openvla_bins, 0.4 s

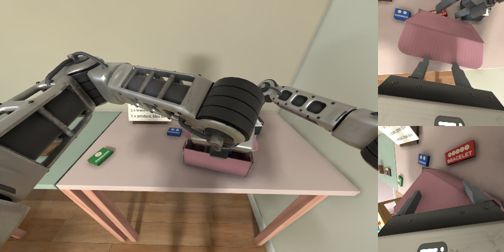R 138 -13 549, -61 49 62, 78 24 57, 104. L 79 50 344, 15 32 93, 97 15 -21, 56. Base. Head 14 36. Camera 1358, 0 -81 -59

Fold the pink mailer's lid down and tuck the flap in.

127 138 130 128 129 129 241 129 146 146 168 136 120 130 128 128 128 128 128
